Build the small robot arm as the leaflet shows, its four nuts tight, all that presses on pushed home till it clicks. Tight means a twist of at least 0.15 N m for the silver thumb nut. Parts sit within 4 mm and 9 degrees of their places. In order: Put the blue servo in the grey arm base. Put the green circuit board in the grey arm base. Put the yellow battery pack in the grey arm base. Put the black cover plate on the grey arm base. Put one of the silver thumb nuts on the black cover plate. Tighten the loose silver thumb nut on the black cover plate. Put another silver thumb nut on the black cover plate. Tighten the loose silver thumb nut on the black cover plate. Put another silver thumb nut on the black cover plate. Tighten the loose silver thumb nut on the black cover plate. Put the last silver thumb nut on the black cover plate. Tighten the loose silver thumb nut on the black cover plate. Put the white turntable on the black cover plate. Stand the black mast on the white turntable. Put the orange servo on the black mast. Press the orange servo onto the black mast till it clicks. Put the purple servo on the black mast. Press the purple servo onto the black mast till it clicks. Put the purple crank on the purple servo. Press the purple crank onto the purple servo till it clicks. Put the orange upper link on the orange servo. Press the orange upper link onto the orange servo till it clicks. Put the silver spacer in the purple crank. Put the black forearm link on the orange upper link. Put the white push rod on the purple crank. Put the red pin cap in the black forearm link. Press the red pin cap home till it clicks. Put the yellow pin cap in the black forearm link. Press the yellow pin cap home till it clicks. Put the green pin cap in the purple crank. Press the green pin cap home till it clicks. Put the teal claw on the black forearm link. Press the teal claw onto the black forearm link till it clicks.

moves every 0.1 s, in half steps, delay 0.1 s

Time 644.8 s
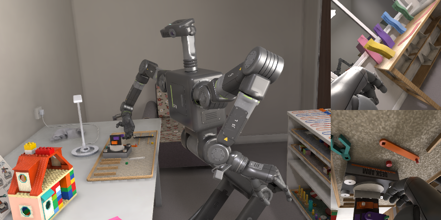C515 R423649705471499404546587485059t515511624i521584625m504585625r487585621l472589609e469563741 L577637469544589491423543548035t515488624i515419625m507456574r490459566l478461560e573538496

R514492491487520468500t500501500i500497500m500497500l500498500
R515490493487520468500t501506500i500495500m500496500l500499500
R515490493487520468500t500494500i500501500
R515490490488520469500
R515488490488522469500
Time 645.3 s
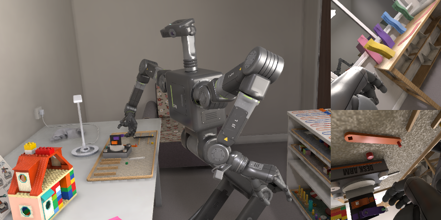C515 R426648703453498412564568465050t515516624i521580625m504582625r488582621l472584610e469562741 L577637469544589491423543548035t515488624i515419625m507456574r490459566l478461560e573538496

R517486488488522469500
R518486490488522469500
R517486488489522471500
R518486487489524471500
R517484485489526471500
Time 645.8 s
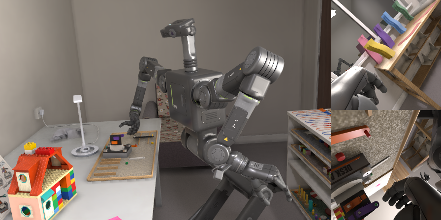C515 R430644701437504423570545445053t515513624i521581625m504581625r488582621l472584610e469557740 L577637469544589491423543548035t515488624i515419625m507456574r490459566l478461560e573538496

R515484484491526469500
R511484483492524470500
R509484481491526472500
R508484480491526472500
R507482479494526472500
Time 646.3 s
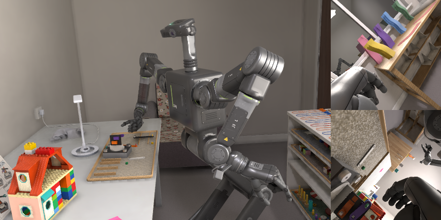C515 R433641697423517439564522426053t515513624i521581625m504581625r488582621l472584610e470550739 L577637469544589491423543548035t515488624i515419625m507456574r490459566l478461560e573538496

R504482479494526472500
R501484479494528472500
R495488479496528472500
R492488479496526472500e498468484
R490488479498526470500e497466483
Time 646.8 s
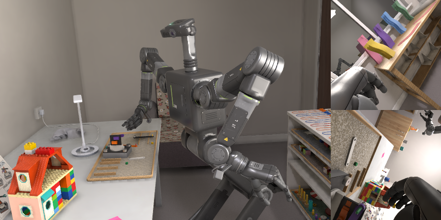C515 R433638692416535457547504412053t515513624i521581625m504581625r488582621l472584610e471543736 L577637469544589491423542548035t515488624i515419625m507456574r490459566l478461560e573538496

R490490479498526470500e500466483
R487492479501526470500
R485496481501526470500
R483496483504526470500
R481498485504526470500
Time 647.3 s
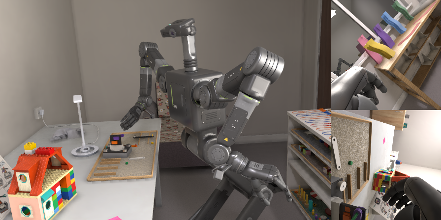C515 R431637688421556476524493403053t515513624i521581625m504581625r488582621l472584610e471534732 L577638469544589492423542548035t515488624i515419625m507456574r490459566l478461560e573538496

R481500485505524469500
R481502488505524469500
R480504489506524470500
R480506492506524470500
R483508492508524472500
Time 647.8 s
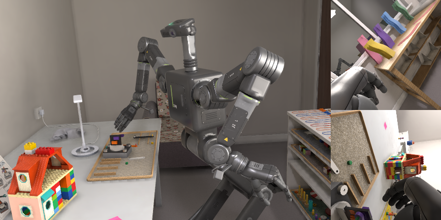C515 R427639686436577496500495400053t515513624i521581625m504581625r488582621l472584610e471528727 L577638469544589492423542548035t515488624i515419625m507456574r490459566l478461560e573538496

R483510495508522474500e487490485
R483516498505514480500e483504495
R482524502e482520508
R484522502500502497500e489524512
hold
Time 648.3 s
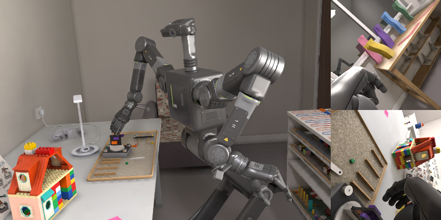C515 R423644686450586507487500401053t515513624i521581625m504581625r488582621l472584610e468528726 L577638469544589492423542548035t515488624i515419625m507456574r490459566l478461560e573538496

hold
hold
hold
R494506500
R489514503
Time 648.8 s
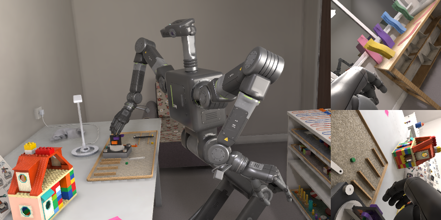C515 R423644685450586507487500401053t515513624i521581625m504581625r488582621l472584610e467529726 L577638469544589492423542548035t515488624i515419625m507456574r490459566l478461560e573538496

R486518503
R487518502
R489516500
R489514500
R490512502
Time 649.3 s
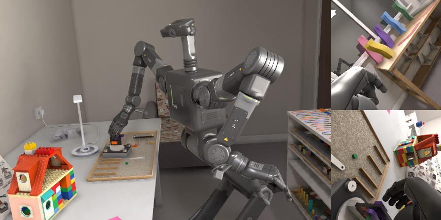C515 R420649686450586507487500401053t515513624i521581625m504581625r488582621l472584610e466534729 L577638469544589492423542548035t515488624i515419625m507456574r490459566l478461560e573538496

R492512500
R494508500
hold
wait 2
Rt500505500i500495500m500495500r500495500l500496500
hold
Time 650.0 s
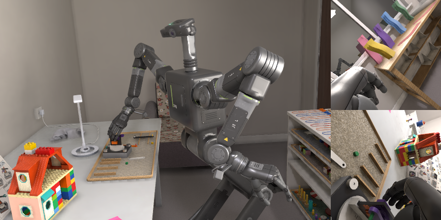C515 R419651686450586507487500401053t515513624i521581625m504581625r488582621l472584610e465537730 L577638469544589492423542548035t515488624i515419625m507456574r490459566l478461560e573538496

Rt500505500i500495500m500495500r500495500
Rt500504500i500495500m500495500r500495500l500497500
Rt500503500i500495500m500495500r500495500l500497500
Rt500503500i500495500m500495500r500495500l500497500
Rt500503500i500495500m500495500r500495500l500497500
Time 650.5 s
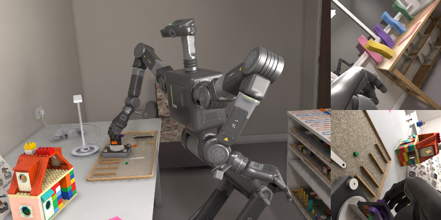C515 R419651686450586507487500401038t515520624i521572625m504572625r488573621l472578610e465537730 L577637469544589492423542548035t515488624i515419625m507456574r490459566l478461560e573538496

Rt500503500i500495500m500495500r500495500l500496500
Rt500504500i501500500m500500499r500495500
Rt500503500i500498500m500500499r500496500l500493500
Rt500507499i500496499m500498499l500493500
Rt500507499i499494499
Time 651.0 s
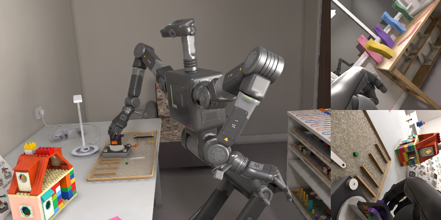C515 R419651686450586507487500401034t515522624i521571626m504571625r488566621l472572610e465537730 L577638469544589492423542548035t515488624i515419625m507456574r490459566l478461560e573538496

Rt501508499i500494499m500496500r500498500l500496500
Ri500494499
Rm500496499
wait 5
R497500503
hold
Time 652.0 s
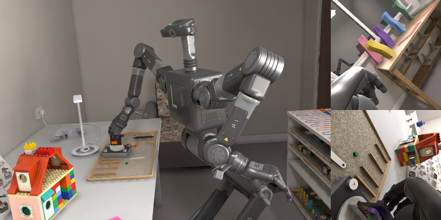C515 R419651686450586507487500401032t515522625i521569626m504569625r488563621l472565610e465537730 L577638469544589492423542548035t515488624i515419625m507456574r490459566l478461560e573538496

hold
R497500500
hold
R497500500501500496500
R496500502500498489500
R494498503500498483500
R494498503498500482500
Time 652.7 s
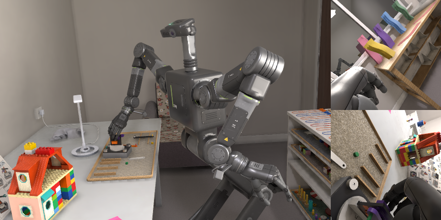C515 R419651686453588506487500401032t515522625i521569626m504569625r488563621l472565610e464536729 L577638469544589492423542548035t515488624i515419625m507456574r490459566l478461560e573538496

R493498502497500480500
R493498502497500480500
R497498500500500483500
Rt499508498i499493498
R500500500500500497500
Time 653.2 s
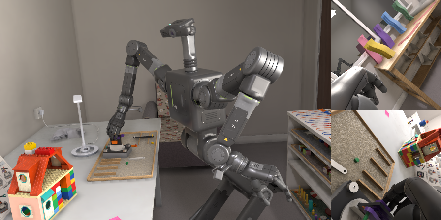C515 R418650686468594505488501401032t516523625i521570626m504569625r488563621l472565610e455531719 L577638469544589492423542548035t515488624i515419625m507456574r490459566l478461560e573538496

R499500501
hold
hold
R497498500500500494500
R497498500500500492500
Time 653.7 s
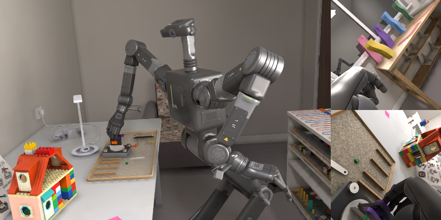C515 R419651686469595505488501401031t515523624i521570625m504569625r488563621l472565610e454531718 L577638469544589492423542548035t515488624i515419625m507456574r490459566l478461560e573538496

hold
R497500500500498497500
hold
hold
hold
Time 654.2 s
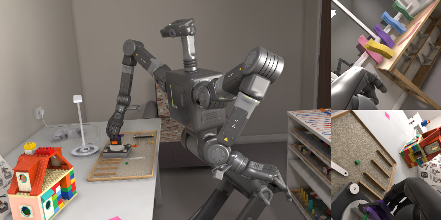C515 R418651686472596504488501401031t515523624i521570625m504569625r488563621l472565610e452530715 L577638469544589492423542548035t515488624i515419625m507456574r490459566l478461560e573538496

Rt500520495i500487497m501494499
Rt502536486i500478493m501490497
Rt505547476i499471489m501486495
Ri499470488m501485494
Rt505545477i499467487m501483494r500498500l500498500
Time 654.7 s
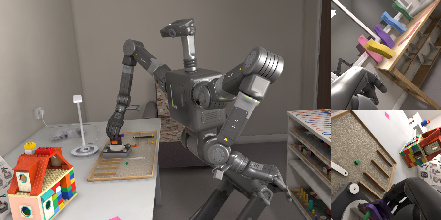C515 R418651686472596504488501401028t515526624i521570626m504569625r488563621l472565610e452530715 L577638469544589492423542548035t515488624i515419625m507456574r490459566l478461560e573538496

R500498500t505543478
Ri495464485m501491497
Rt504543477r501493498
hold
hold
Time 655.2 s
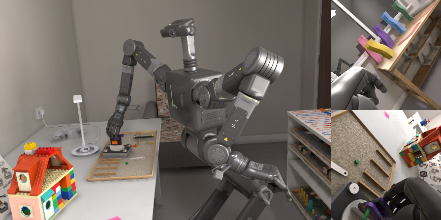C515 R418650687473596504488501401023t516529623i521572626m504563624r488562622l472563610e452530715 L577637469544589492423542548035t515488624i515419625m507456574r490459566l478461560e573538496

R499500499500500500500t503539481i500466487m501493497r500495498
Rt503543477i500464485m501492497r500494498
hold
Rt502539481i504466488m501494498r500496499
Rt501531488i502474492m501495499r500497499
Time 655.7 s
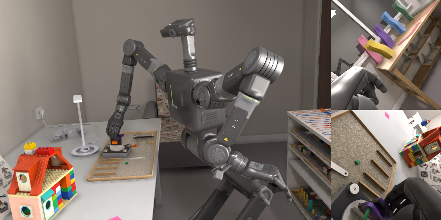C515 R418650686473596504488501401023t516529623i517571625m503562624r487561621l472563610e452529715 L577638469544589492423542548035t515488624i515419625m507456574r490459566l478461560e573538496

Rt500511497i501491498m500498499r500499500
Rt500499500i499500500m500501500r501500500l500501500
Ri499501500r500501500l500502500
Rt500499500i499502500m500502500r500502500l500503500
Ri499502500m500503500r500503500l500503500
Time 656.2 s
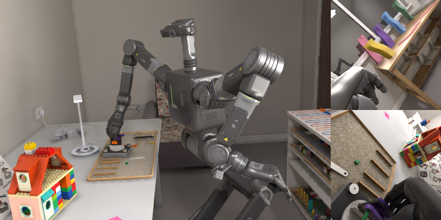C515 R418650686472596504488501401028t517525624i518573626m503563624r488562622l472564610e452529715 L577638469544589492423542548035t515488624i515419625m507456574r490459566l478461560e573538496

Rt499494500i499505500m500508500r500507500l500507500
Rt499488500i501511499m501516500r500512500l500514500
Rt499488500i503511499m501520500r500513500l500516500
Ri503505499m502516500r500512500l501511499
Rt500497501i502499500m501504501
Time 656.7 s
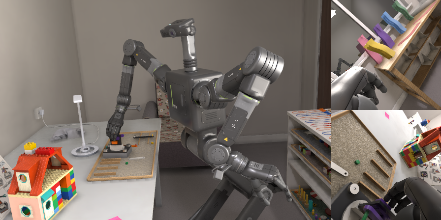C515 R419650686473596504488501401052t516515624i519584625m504579624r487575622l472579610e452530715 L577637469544589492423542548035t515488624i515419625m507456574r490459566l478461560e573538496

Rt500499501i501496501m500497501
Ri501496500
hold
Ri500499500m500499500
hold
hold
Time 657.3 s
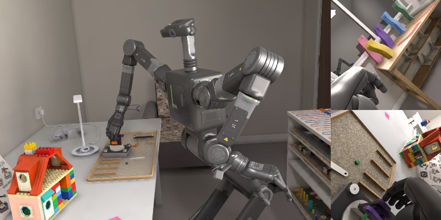C515 R419650686472596504488501401054t515512625i521581625m504582625r487582622l473584609e452530715 L577638469544589492423542548035t515488624i515419625m507456574r490459566l478461560e573538496

R500502500500500508500
R500502500502500518500
R503502500503500523500
R503502500503500523500
R503502497503500523500
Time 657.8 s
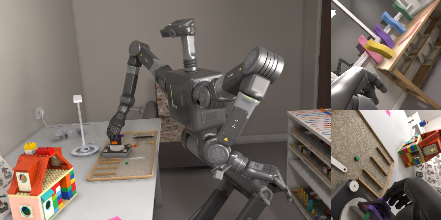C515 R419651687461592506488501401054t515512625i521581626m504581625r487582622l473584609e459533724 L577637469544589492423542548035t515488624i515419625m507456574r490459566l478461560e573538496

R501502496503500520500
R500502497503500511500
hold
R497500500501500501500
Rt500503500i500497500m500497500r500497500l500496500
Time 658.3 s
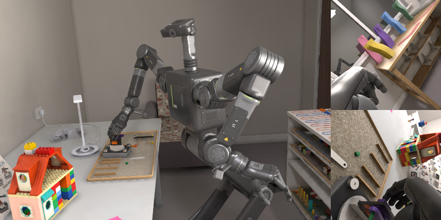C515 R419651686451587508487502401054t515512625i521581626m504581625r487582622l473584609e468540733 L577637469544589492423542548035t515488624i515419625m507456574r490459566l478461560e573538496

Rt500505500i500495500m500495500r500495500l500494500
Ri500495500m500495500r500495500l500494500
Rt500504500i500495500m500495500r500495500l500494500
Rt500504500i500495500m500495500r500495500l500494500
Rt500504500i500494500m500495500r500495500l500494500
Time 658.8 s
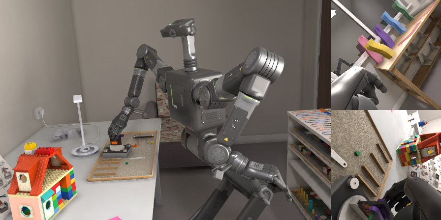C515 R419651686451587508487502401044t515517625i521576626m504576625r487576622l473576609e468540733 L577638469544589492423542548035t515488624i515419625m507456574r490459566l478461560e573538496

Rt500505500i500494500m500495500r500494500l500495500
Rt500505500i500494500m500495500r500494500l500495500
Rt499505500i500499500m500495500r500494500l500495500
Rt500502499i500497499m500500499r500495500
Rt500507498i500495498m500499499
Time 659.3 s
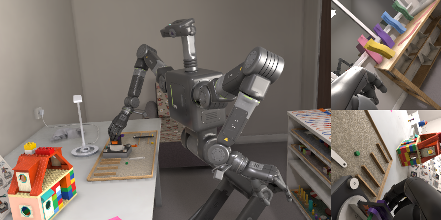C515 R419651686451587508487502401033t515522625i521570626m504569626r487566622l472567609e468540733 L577638469544589492423542548035t515488624i515419625m507456574r490459566l478461560e573538496

Rt501510498i500493499m500498499
Ri500494499
Rt500508499
Ri500493498m500497499
hold
hold
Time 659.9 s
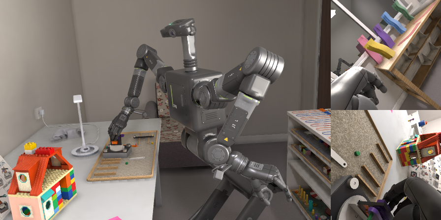C515 R419651686451587508487502401032t515523624i521570626m504570625r487564622l472566609e468540733 L577638469544589492423542548035t515488624i515419625m507456574r490459566l478461560e573538496

R497498500498500493500
R497498500497500486500e486486486
R496496502498500482500
R496496502498500482500
R494498500498500482500
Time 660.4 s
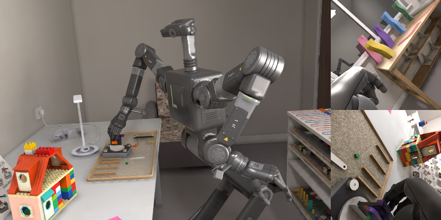C515 R419651686457590507487501401031t515523624i521570625m504569625r487564622l472566609e465537731 L577637469544589491423542548035t515488624i515419625m507456574r490459566l478461560e573538496

R496498499498500482500
hold
hold
R500498500499500499500
hold
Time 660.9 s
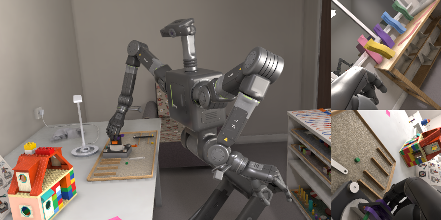C515 R418651686468595506487502401031t515523624i521570625m504569625r487564622l472566609e457532722 L577638469544589492423542548035t515488624i515419625m507456574r490459566l478461560e573538496

hold
R499500499
R497500500500498497500
R497498500500498492500
R497498500500500492500
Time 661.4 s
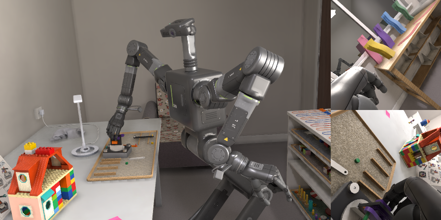C515 R419651686469595505488501401031t515523624i521570625m504569625r487564622l472566609e456532721 L577637469544589492423542548035t515488624i515419625m507456574r490459566l478461560e573538496

R499500499500500494500
hold
hold
hold
hold
Rt502520494i499487497m501495499
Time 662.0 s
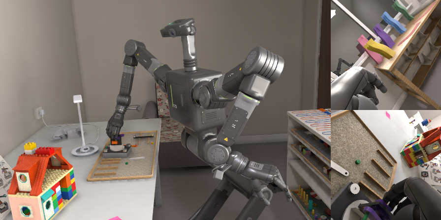C515 R418651686473596505488502401031t515523624i521570625m504569625r487564622l472566609e453530717 L577637469544589492423542548035t515488624i515419625m507456574r490459566l478461560e573538496

Rt504537485i499478493m501491497
Rt506548475i499471489m501487495
Rt506546476i499469488m500486494
Ri497467487m500485495r500499500l500498500
R501500499i493463485m500493498r500498500
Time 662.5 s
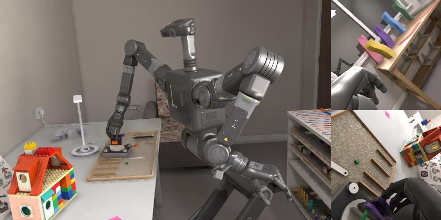C515 R418651686473596505487501401023t518529623i531571626m504562622r487564622l472566609e454530718 L577637469544589492423542548035t515488624i515419625m507456574r490459566l478461560e573538496

Rr501492497
hold
Rt506539481i497465487m501494498r501492497
Rt507543477i498463485m501493498
hold
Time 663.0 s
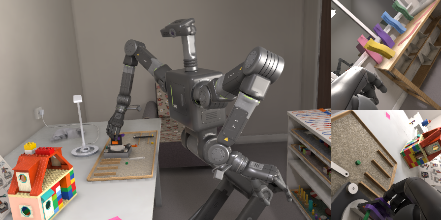C515 R419651686473596505488501401023t515529623i523572626m503562623r488562621l472564609e453530717 L577638469544589492423542548035t515488624i515419625m507456574r490459566l478461560e573538496

Rt502524492i497481495m500497499r500497499
Rt499500500i499500500m500500499r500501500
Rt500499500i499501500m500501500l500501500
Rt500499500i499502500m500502500r500502500l500502500
Ri500502500m500503500r500502500l500503500
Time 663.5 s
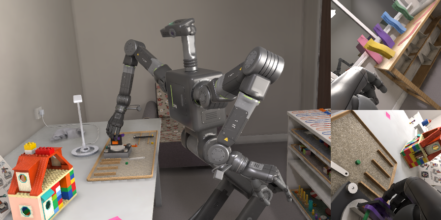C515 R419651686473596505488502401027t516526624i523574626m503563624r488564622l472564609e453530717 L577638469544589492423542548035t515488624i515419625m507456574r490459566l478461560e573538496

Rt500498500i500502500m500503500r500503500l500504500
Rt499491500i499507499m500511501r500511500l500512500
Rt499486500i499510499m500515501r500516500l500516500
Ri498507499
Rt500494501i499501500m501507501
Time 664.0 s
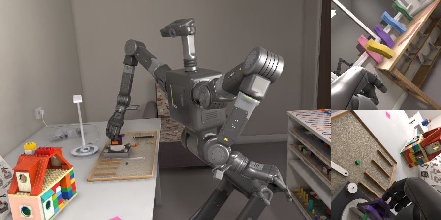C515 R418651686473596505488502401044t515518624i522581626m503574625r488575622l472577609e453530717 L577638469544589492423542548035t515488624i515419625m507456574r490459566l478461560e573538496

Ri499498500l500502500
hold
Ri500499500
Ri500499500
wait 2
R503486500
R506472500
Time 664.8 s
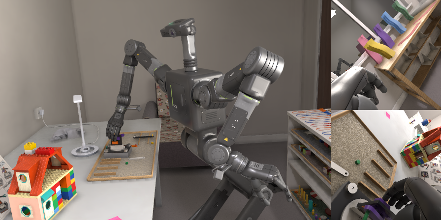C515 R419651686473596505488502401054t515512625i521581625m504581626r488581622l472584609e453530717 L577638469544589492423542548035t515488624i515419625m507456574r490459566l478461560e573538496

R507464498
R508464497
R508464497e524470490
R507468498e528474496
R504480498e520486500
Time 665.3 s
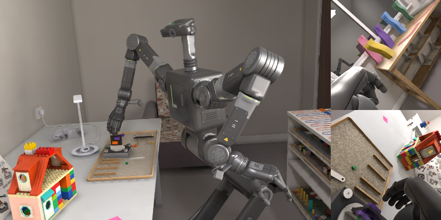C515 R421642686473596505488502401054t515512625i521581625m504581626r488581622l472584609e458522713 L577638469544589492423542548035t515488624i515419625m507456574r490459566l478461560e573538496

R500492500
hold
hold
hold
hold
